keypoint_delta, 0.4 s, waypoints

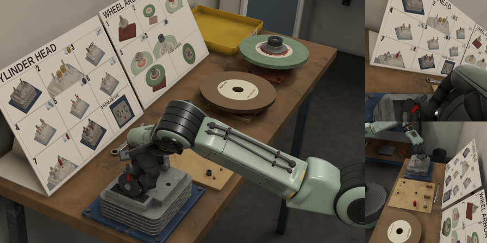R -43 804 1005, -3 100 7, -37 -7 93, 5, tips 22 39 129, 24 74 131, 8 52 89, -13 48 79. Camera 918, 3 55 84, 100 -5 0

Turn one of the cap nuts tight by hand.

R520501506502500495499499503t500500500i500500500m500500500r500500500
